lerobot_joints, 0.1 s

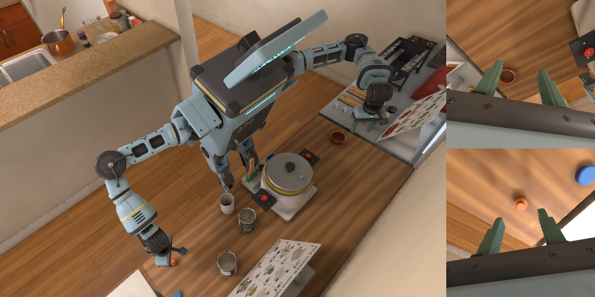R joints 73 104 -98 104 88 -48 -50, 217 -613 86, 0 0 -100, 76 -64 0, 54. L joints 122 62 -101 111 97 -89 4, 442 323 309, 0 0 -100, -70 -71 0, 56. Torso joints 474. Base. Camera 651 -603 1209, -49 37 -79, 67 74 -7
{"right_j1.pos": 72.6, "right_j2.pos": 104.3, "right_j3.pos": -97.8, "right_j4.pos": 104.1, "right_j5.pos": 87.9, "right_j6.pos": -47.9, "right_j7.pos": -49.8, "right_grip.pos": 49, "left_j1.pos": 122.2, "left_j2.pos": 62.1, "left_j3.pos": -101.0, "left_j4.pos": 110.9, "left_j5.pos": 97.2, "left_j6.pos": -89.4, "left_j7.pos": 3.5, "left_grip.pos": 51, "t1.pos": 474.3, "forward.pos": 0.0, "left.pos": 0.0, "turn_left.pos": 0.0}

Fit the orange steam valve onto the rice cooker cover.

{"right_j1.pos": 70.7, "right_j2.pos": 100.4, "right_j3.pos": -100.5, "right_j4.pos": 100.7, "right_j5.pos": 87.4, "right_j6.pos": -43.3, "right_j7.pos": -49.0, "right_grip.pos": 49, "left_j1.pos": 122.2, "left_j2.pos": 62.1, "left_j3.pos": -101.0, "left_j4.pos": 110.9, "left_j5.pos": 97.2, "left_j6.pos": -89.4, "left_j7.pos": 3.5, "left_grip.pos": 51, "t1.pos": 474.3, "forward.pos": -0.3, "left.pos": 0.1, "turn_left.pos": 0.0}
